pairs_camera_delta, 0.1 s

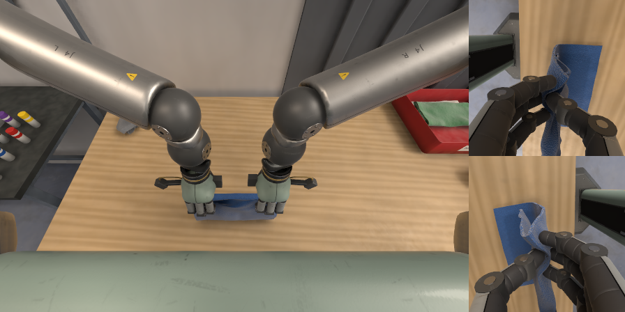R 88 131 521, -1 65 76, -1 76 -65, 3, tips 0 -12 145, 23 1 145, 0 9 147, -23 0 146. L -82 133 521, 0 65 76, 2 -76 65, 2, tips 0 9 144, 23 1 145, 0 -11 147, -23 -1 146. Base. Head 0 57. Camera 1496, 0 -54 -84

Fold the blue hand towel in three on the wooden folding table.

R: position x=+0 y=+21 z=+4 rotation rx=-1.0 ry=+0.0 rz=+0.0 grip=-3 thumb thumb_x=+0 thumb_y=+11 thumb_z=-5 index index_x=+0 index_y=-1 index_z=-1 middle middle_x=+0 middle_y=-8 middle_z=-3 ring ring_x=+0 ring_y=-4 ring_z=-2 | L: position x=-1 y=+20 z=+4 rotation rx=-1.0 ry=+0.0 rz=+0.0 grip=-2 thumb thumb_x=+0 thumb_y=-8 thumb_z=-4 index index_x=+0 index_y=+0 index_z=+0 middle middle_x=+0 middle_y=+8 middle_z=-3 ring ring_x=+0 ring_y=+4 ring_z=-3 | base forward=+0 left=+0 turn_left=+0.0
